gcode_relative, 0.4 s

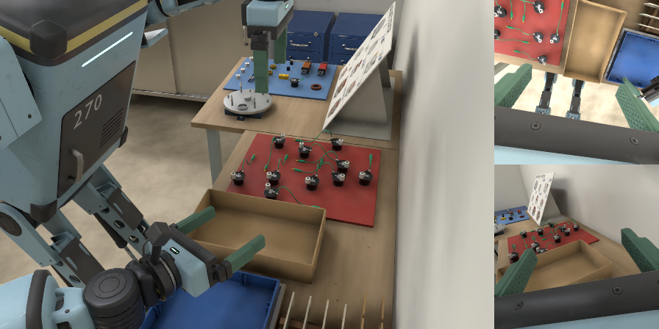R 457 -204 180, 48 88 -4, 87 -47 13, 110. L 472 -4 368, 0 0 -100, 0 -100 0, 110. Base. Camera 644 -654 667, -26 76 -60, 95 30 -4

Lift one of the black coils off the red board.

T1 G91 G1 X3.4 Y10.5 Z0.4 A4.8 B4.8 C-1.1 S110.0
